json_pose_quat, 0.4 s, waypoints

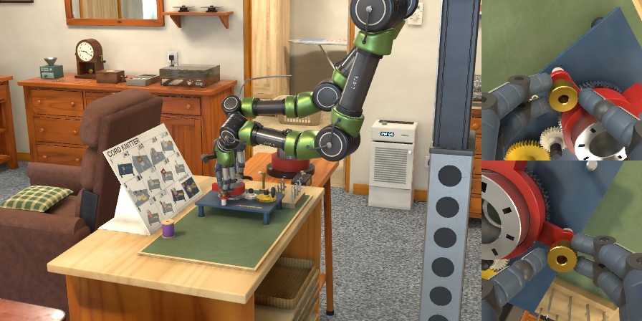R 588 -96 121, -5 10 -99, 51 -85 -12, 20, tips 0 -21 146, 12 17 147, -12 17 147. L 587 56 122, 7 -8 -99, 71 -70 11, 23, tips 0 23 145, 12 -17 146, -12 -16 147. Base. Camera -162 1936 795, 33 -90 -28, -94 -34 -1
{"right": {"position": [0.588, -0.096, 0.121], "rotation": [0.056, -0.962, -0.267, 0.013], "gripper": 0.020, "thumb": [0.000, -0.021, 0.146], "index": [0.012, 0.017, 0.147], "middle": [-0.012, 0.017, 0.147]}, "left": {"position": [0.587, 0.056, 0.122], "rotation": [0.052, 0.921, 0.386, 0.019], "gripper": 0.023, "thumb": [0.000, 0.023, 0.145], "index": [0.012, -0.017, 0.146], "middle": [-0.012, -0.016, 0.147]}, "base": [0.000, 0.000, 0.000]}

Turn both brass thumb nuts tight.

{"right": {"rotation": [0.060, -0.983, -0.170, 0.010], "gripper": 0.003, "thumb": [0.000, -0.013, 0.143], "index": [0.012, 0.011, 0.144], "middle": [-0.012, 0.010, 0.144]}, "left": {"position": [0.587, 0.054, 0.121], "rotation": [0.057, 0.954, 0.294, 0.017], "gripper": 0.004, "thumb": [0.000, 0.013, 0.142], "index": [0.012, -0.011, 0.144], "middle": [-0.012, -0.009, 0.144]}}
